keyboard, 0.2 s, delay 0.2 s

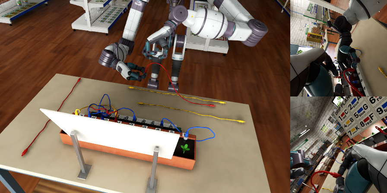R 33 650 916, 98 19 3, 3 3 -100, 0, tips 24 45 132, 27 71 134, 9 56 79. L 77 562 923, 5 77 -64, 100 0 7, 12, tips 25 -35 133, 26 -81 135, 9 -54 93. Base. Camera 861, 3 66 75, 100 -4 0

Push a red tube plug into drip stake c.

R> d8 r5 s5 k1 q1 l3 L> a8 f7 s7 x1
